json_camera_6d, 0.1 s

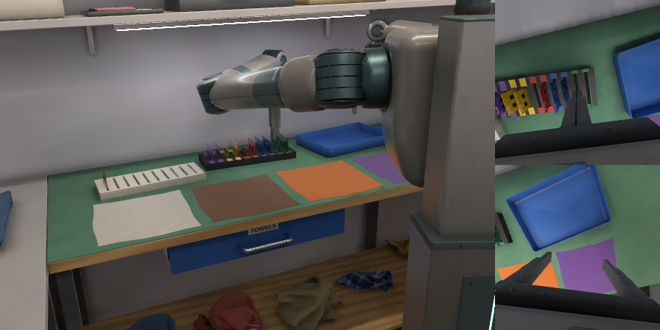R 430 -187 1562, 4 94 34, 100 -3 -5, 128. L 97 -102 1623, 4 94 34, 95 -14 28, 0. Base. Camera 534, -4 -94 -34
{"right": {"position": [0.430, -0.187, 1.562], "rotation": [0.037, -0.341, 0.939, 0.998, -0.026, -0.048], "gripper": 0.128}, "left": {"position": [0.097, -0.102, 1.623], "rotation": [-0.307, -0.314, 0.898, 0.951, -0.142, 0.275], "gripper": 0.000}, "base": [0.000, 0.000, 0.000]}

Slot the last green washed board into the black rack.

{"right": {"position": [0.430, -0.186, 1.562], "rotation": [0.036, -0.341, 0.939, 0.999, -0.024, -0.047], "gripper": 0.128}, "left": {"position": [0.097, -0.095, 1.626], "rotation": [-0.307, -0.315, 0.898, 0.951, -0.142, 0.275], "gripper": 0.000}, "base": [0.000, 0.000, 0.000]}
